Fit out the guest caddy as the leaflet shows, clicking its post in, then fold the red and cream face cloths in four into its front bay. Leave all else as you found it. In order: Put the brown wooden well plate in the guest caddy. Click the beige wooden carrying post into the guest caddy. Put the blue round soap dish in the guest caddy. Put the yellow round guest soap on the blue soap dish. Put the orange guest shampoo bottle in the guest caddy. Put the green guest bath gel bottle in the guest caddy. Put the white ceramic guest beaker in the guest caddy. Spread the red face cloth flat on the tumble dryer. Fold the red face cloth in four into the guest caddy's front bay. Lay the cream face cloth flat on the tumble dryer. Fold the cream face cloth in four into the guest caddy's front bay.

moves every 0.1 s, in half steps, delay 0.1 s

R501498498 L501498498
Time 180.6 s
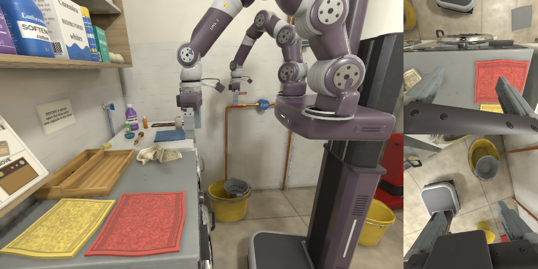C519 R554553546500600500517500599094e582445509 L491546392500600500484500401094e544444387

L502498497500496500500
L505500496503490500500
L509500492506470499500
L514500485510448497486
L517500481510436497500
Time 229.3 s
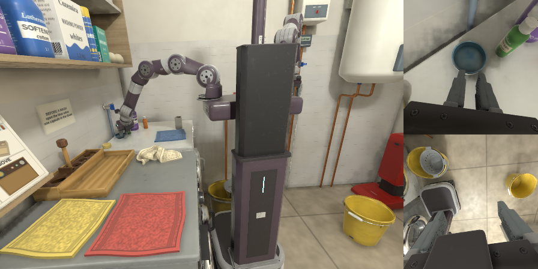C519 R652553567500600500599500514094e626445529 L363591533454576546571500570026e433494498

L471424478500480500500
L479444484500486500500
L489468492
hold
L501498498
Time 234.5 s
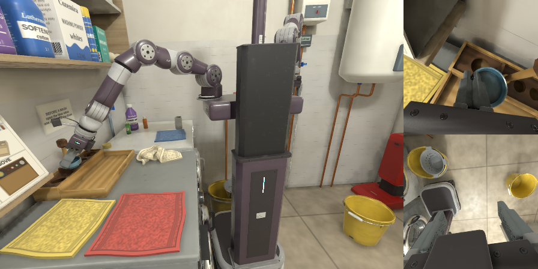C519 R652553567500600500599500514094e626445529 L367574394440577478464500593004e444486437

L454522478
L471516485
L485508493499498502500
hold
hold
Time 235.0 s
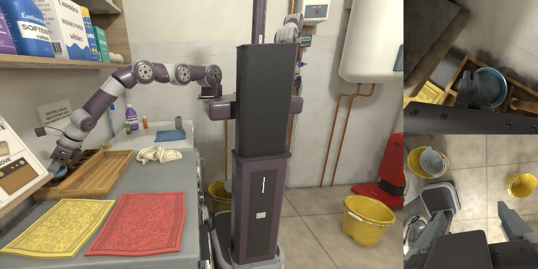C519 R652553567500600500599500514094e626445529 L359579390441577475461500592004e442498437

hold
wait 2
L502498504
hold
L502496504
hold
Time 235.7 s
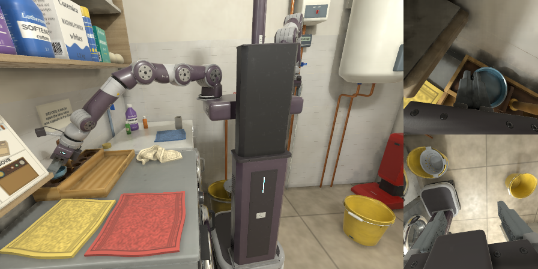C519 R652553567500600500599500514094e626445529 L359579390441577475461500592004e441498437

hold
L502498501
L500502500
L500506500502500501500
L499508502
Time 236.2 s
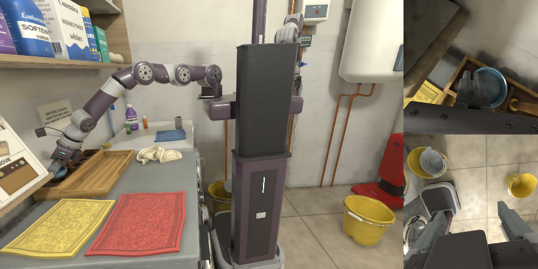C519 R652553567500600500599500514094e626445529 L359580390441577475461500592004e441498437

L499510502
L502514501
L502516501
L502516501
L502512501
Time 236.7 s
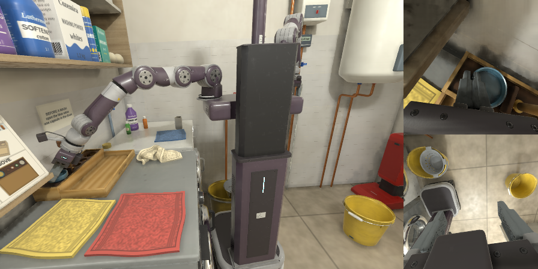C519 R652553567500600500599500514094e626445529 L359584390441577476461499592004e441502437

L502510501
L502504501
hold
hold
L502500501500500500514
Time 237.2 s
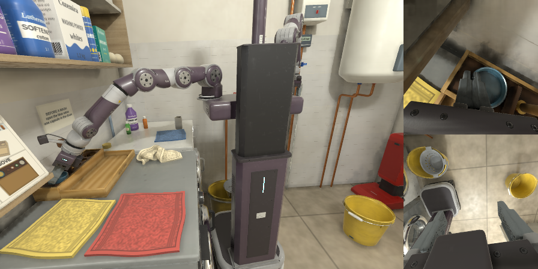C519 R652553567500600500599500514094e626445529 L359585390440576476461499592004e441505437

L502498501
L500494500
L500492500
L502478501
L504462505499502502500
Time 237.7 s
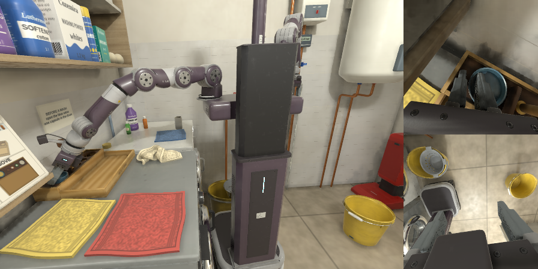C519 R652553567500600500599500514094e625445529 L359584390440576476461499592018e441503437

L514448518500508500500
L529442535500516500500
L544438554500524500500
L558440569501532498500
L563444583501538498515
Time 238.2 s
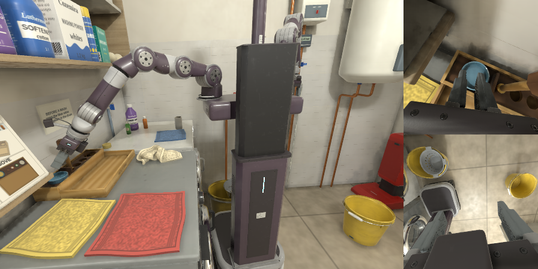C519 R652553567500600500599500514094e625445529 L366570400436576485477499597018e445481438

L566450595501540498500
L562464607501542498528
L552480620501544498500
L538500632501546498514
L525522639502548497500
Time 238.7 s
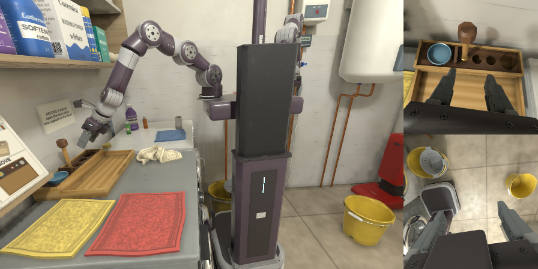C519 R652553567500600500599500514094e625445529 L378562424435576505509501600064e451465444

L510536638502546497500
L497542629501544498500
L488542624501544498500
L477538623502544501500
L464532623502538501500
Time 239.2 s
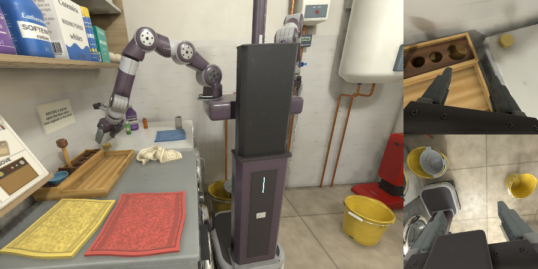C519 R652553567500600500599500514094e625445529 L377571457443577529547501589066e445467453

L453524618500526500500
L443518615500516500500
L435512609
L436508597
L451502571
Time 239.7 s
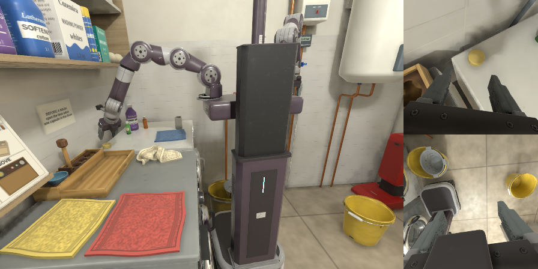C519 R652553567500600500599500514094e626445529 L361577489449577539561501579066e434479472

L468498541
L485496516
hold
hold
hold
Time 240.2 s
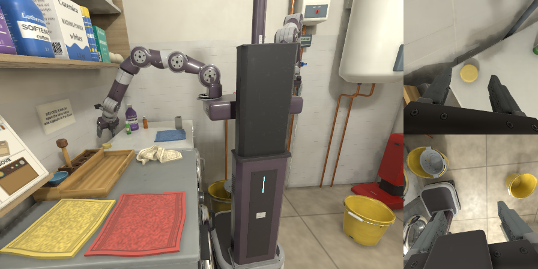C519 R652553567500600500599500514094e626445529 L357577495449577539561500579066e432481476

hold
hold
L501498498
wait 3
L498512503
L491528508
L483550515
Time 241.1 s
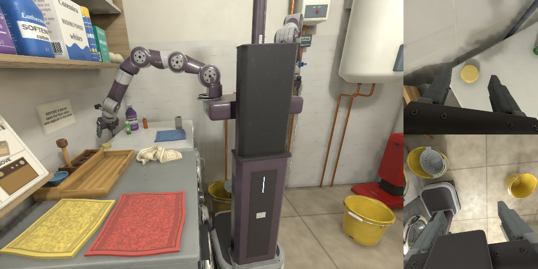C519 R652553567500600500599500514094e626445529 L356579495449577539561500579066e431485476

L477560520
L477560520
L478548519
L485532513
L490518507
